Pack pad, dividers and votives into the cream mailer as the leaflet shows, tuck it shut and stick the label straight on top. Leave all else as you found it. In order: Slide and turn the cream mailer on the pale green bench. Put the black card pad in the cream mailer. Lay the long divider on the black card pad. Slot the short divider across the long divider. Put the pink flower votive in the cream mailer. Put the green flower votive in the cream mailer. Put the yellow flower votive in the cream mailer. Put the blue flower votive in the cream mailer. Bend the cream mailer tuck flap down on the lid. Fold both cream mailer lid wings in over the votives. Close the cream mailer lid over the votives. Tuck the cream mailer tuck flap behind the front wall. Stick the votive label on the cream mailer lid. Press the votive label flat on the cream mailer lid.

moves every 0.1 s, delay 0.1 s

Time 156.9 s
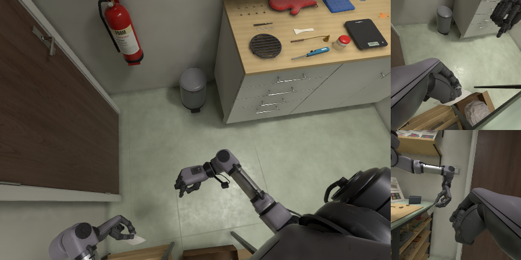C568 R486698259453566442417445505000t521544581i520547624m505543574r489540567l473538560e572651229 L439704222563563454497443418000t515459624i521447625m505447624r488457556l472460551e462652167

R500474500e500478498 L500475500e499478499
R500475500e500478498 L500475500e499478499
R500478500e500479500 L500477500e500479500
R500484500e499480502 L500483500e500479501
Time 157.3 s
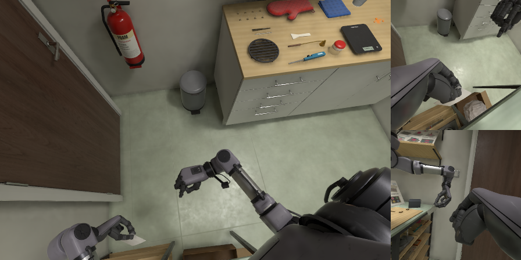C568 R486697259453566442417445505000t521544581i520547624m505543574r489540567l473538560e572651228 L439703222563563454497443418000t515459624i521447625m505447624r488457556l472460551e461652166

R500491500e499486502 Le501486502
hold
hold
L500499500
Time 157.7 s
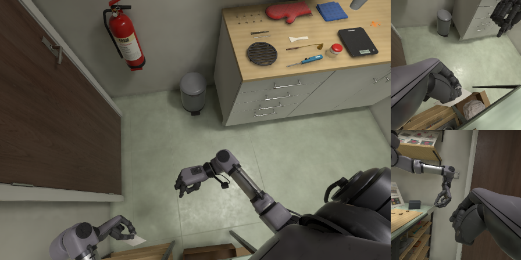C568 R486698259453566442417445505000t521544581i520547624m505543574r489540567l473538560e572650229 L439704222563563454497443418000t515459624i521447625m505447624r488457556l472460551e462651167

hold
hold
B499500503
B498501509
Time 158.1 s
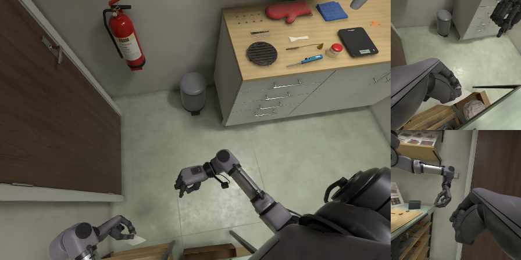C568 R486698259453566442417445505000t521544581i520547624m505543574r489540567l473538560e572650229 L439704222563563454497443418000t515459624i521447625m505447624r488457556l472460551e462651167

B497502516
B496503522
B494503529
B492504535
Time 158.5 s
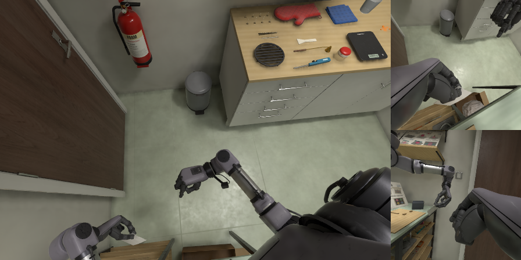C568 R486698259453566442417445505000t521544581i520547624m505543574r489540567l473538560e572650229 L439704222563563454497443418000t515459624i521447625m505447624r488457556l472460551e461651167

B491505542
B490505548
B489506554
B488506559
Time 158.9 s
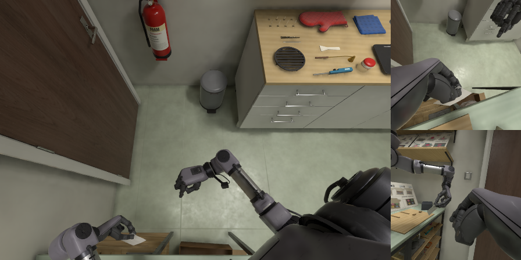C568 R486698259453566442417445505000t521544581i520547624m505543574r489540567l473538560e572650228 L439704222563563454497443418000t515459624i521447625m505447624r488457556l472460551e461651168

B487507565
L500500500 B486507568
B485508572
B484508576
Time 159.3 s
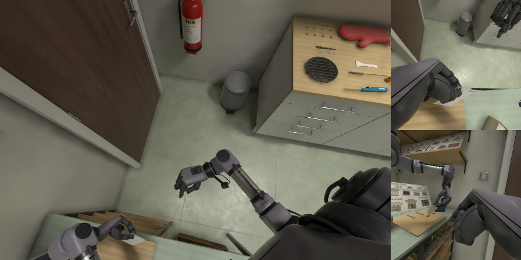C568 R486698259453566442417445505000t521544581i520547624m505543574r489540567l473538560e572650229 L439704223563563454497443418000t515459624i521447625m505447624r488457556l472460551e462651166

B483508580
B483508581
B482509585
B482509587
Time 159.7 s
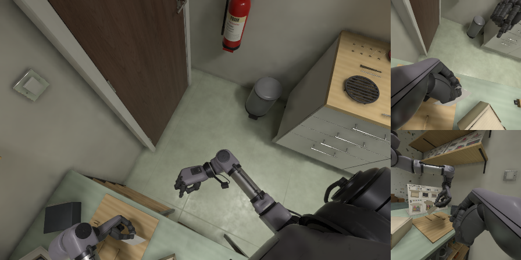C568 R486698259453566442417445505000t521544581i520547624m505543574r489540567l473538560e572650228 L439704223563563454497443418000t515459624i521447625m505447624r488457556l472460551e460651169

B482509588
B482509587
B481509588
B481509586
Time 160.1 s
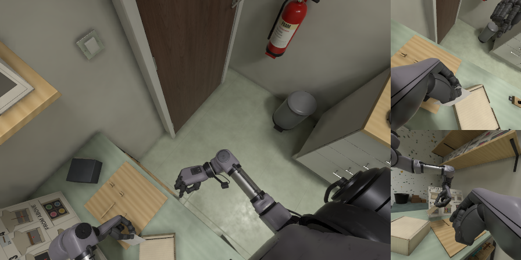C568 R486698259453566442417445505000t521544581i520547624m505543574r489540567l473538560e572650228 L439704223563563454497443418000t515459624i521447625m505447624r488457556l472460551e460651169

B481509588
B482509587
B483508584
B483508581
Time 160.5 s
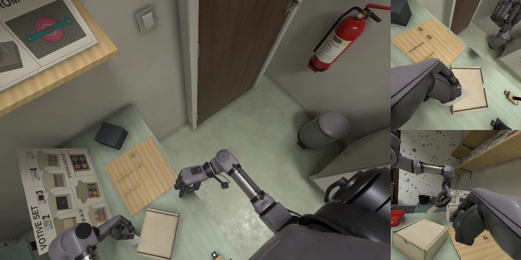C568 R486698259453566442417445505000t521544581i520547624m505543574r489540567l473538560e572650228 L439704222563563454497443418000t515459624i521447625m505447624r488457556l472460551e460651169

B484508578
B484508574
B485507570
B486507566
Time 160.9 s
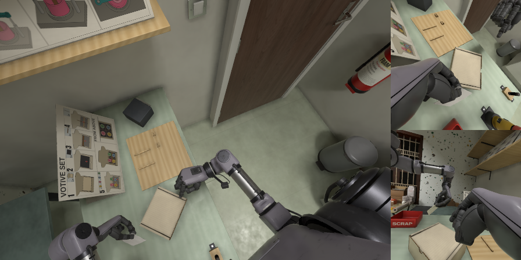C568 R486698259453566442417445505000t521544581i520547624m505543574r489540567l473538560e572650228 L439704223563563454497443418000t515459624i521447625m505447624r488457556l472460551e460651169

B488506560
B489506555
B490505549
B491505544
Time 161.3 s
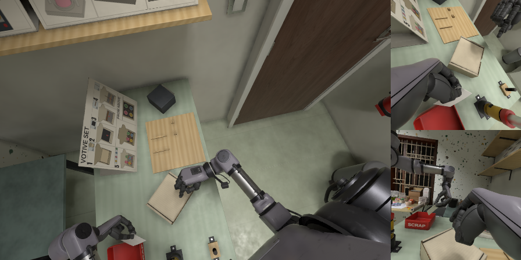C568 R486698259453566442417445505000t521544581i520547624m505543574r489540567l473538560e572650229 L439704222563563454497443418000t515459624i521447625m505447624r488457556l472460551e461651168

B492504538
B494504532
B495503524
B496502517
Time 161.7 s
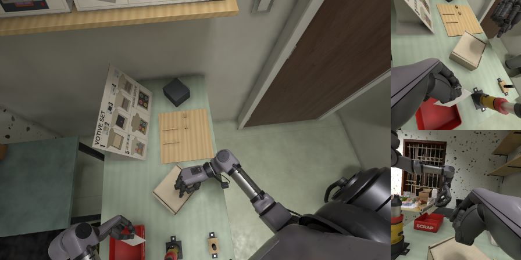C568 R486698259453566442417445505000t521544581i520547624m505543574r489540567l473538560e572650229 L439704222563563454497443418000t515459624i521447625m505447624r488457556l472460551e461651167

B498501511
hold
hold
hold
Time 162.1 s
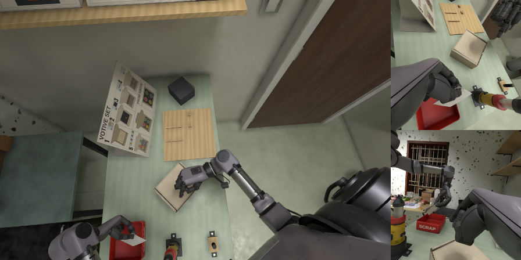C568 R486698259453566442417445505000t521544581i520547624m505543574r489540567l473538560e572650229 L439704223563563454497443418000t515459624i521447625m505447624r488457556l472460551e462651166

hold
hold
R511481497499506493500 L513499517512504497500
R521465494499511488500 L526498534524507494500
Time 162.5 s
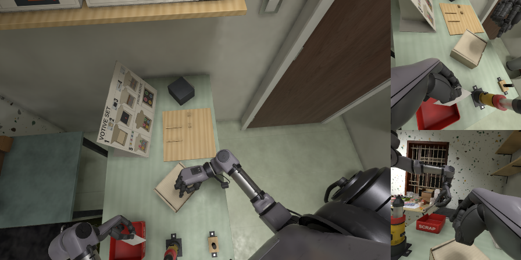C568 R486698259453566442416445506000t521544581i520547624m505543574r489540567l473538560e572650229 L439704223563563454496444417000t515459624i521447625m505447624r488457556l472460551e462651167

R520477492504506493500 L535497540530508494500
R509500496510496502500 L535496540532506495500
R501515509515486510500 L531495540533505497500
R500520521518482514500 L529494538533504499500
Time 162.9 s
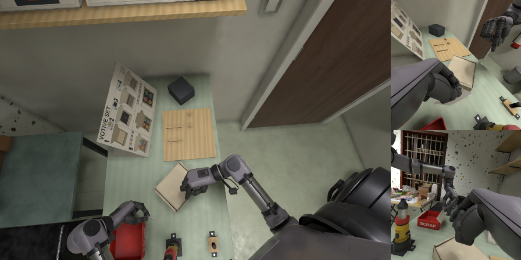C568 R492691258455574450414450504000t521544581i520547624m505543574r489540567l473538560e578646219 L452703240564573477484484403000t515459624i521447625m505447624r488457556l472460551e469652169

R498524535520482517500 L524494539533502502500
R495525541521485518500 L516494538532501505500
R491527546522488517500 L509496538532501508500
R487528547521491515500 L505499537531501511500
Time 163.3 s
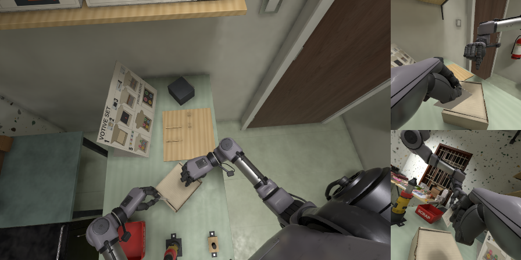C568 R491702272447575460432435468000t521544581i520547624m505543574r489540567l473538560e576651240 L461701258560579510479528406000t515459624i521447625m505447624r488457556l472460551e476652171

R484527545519493512500 L506505530529503513500
R484524541518494509500 L512511522529506514500
R490515526512497505500 L526517508527508511500
R496507511 L540520494525509508500
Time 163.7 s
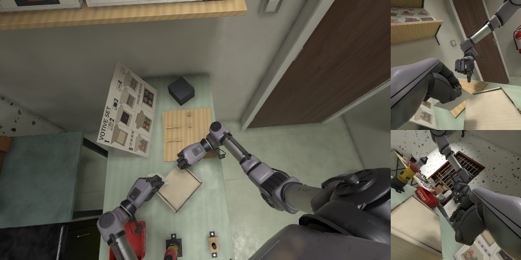C568 R484712291438574474447436444000t521544581i520547624m505543574r489540567l473538560e565652260 L464704270547578541465559427000t515459624i521447625m505447624r488457556l472460551e478653176

R500503501502500500500 L549519483522507504500
L545513482517505501500
L529508487511503500500
L512503494505501500500
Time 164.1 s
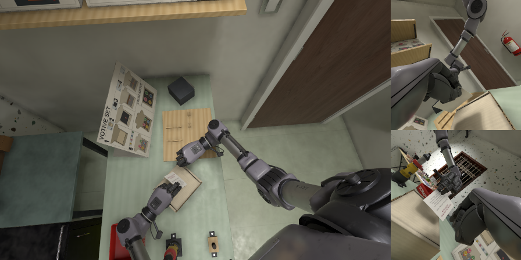C568 R483713292437574476448437442000t521544581i520547624m505543574r489540567l473538560e562651263 L481710266547568556456573448000t515459624i521447625m505447624r488457556l472460551e485652174

hold
L501500500
hold
L500500500
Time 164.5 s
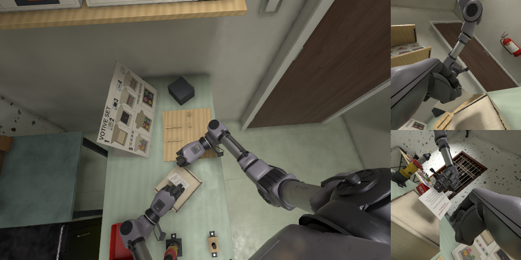C568 R483713292437574476448437442000t521544581i520547624m505543574r489540567l473538560e562652263 L484710265548565559456576452000t515459624i521447625m505447624r488457556l472460551e486652173

L500502499
L500511499
L499520498
L497522497500499500500
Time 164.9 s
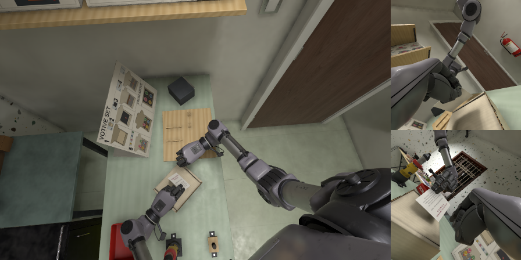C568 R483713292437574476448437443000t521544581i520547624m505543574r489540567l473538560e562652263 L485713264548565559456576452000t515459624i521447625m505447624r488457556l472460551e485652173

L496519495
L495515493
L494513493
L494513494t502493498
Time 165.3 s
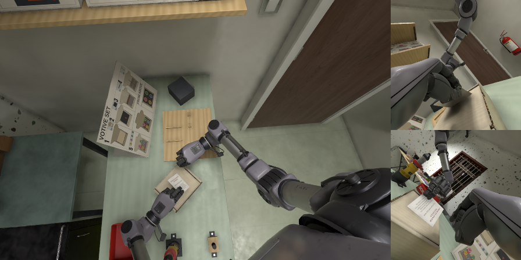C568 R483713292437574476448437443000t521544581i520547624m505543574r489540567l473538560e562652263 L483721262547565559456576451000t515459624i521447625m505447624r488457556l472460551e480653176

L495513495
L497509496
hold
hold
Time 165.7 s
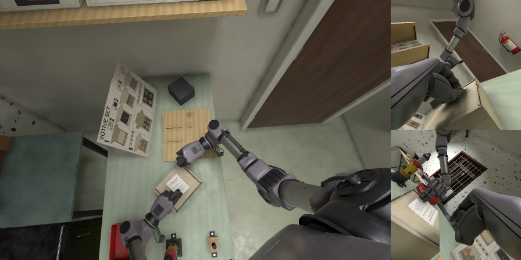C568 R483713292437574476448437443000t521544581i520547624m505543574r489540567l473538560e562652263 L481725260547565559456576451000t515459624i521447625m505447624r488457556l472460551e476653178

R500501500
R498502496500499500500
R496503492500498500500
R495504489
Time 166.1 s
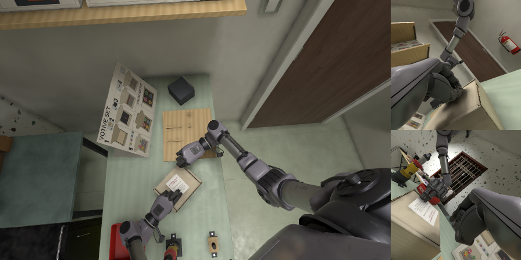C568 R483714291438574475448437442000t521544581i520547624m505543574r489540567l473538560e562652263 L481725260547565559456576451000t515459624i521447625m505447624r488457556l472460551e476653178

R495505489500498500500
R496505489
R495504490500498500500
R496505489499498499500
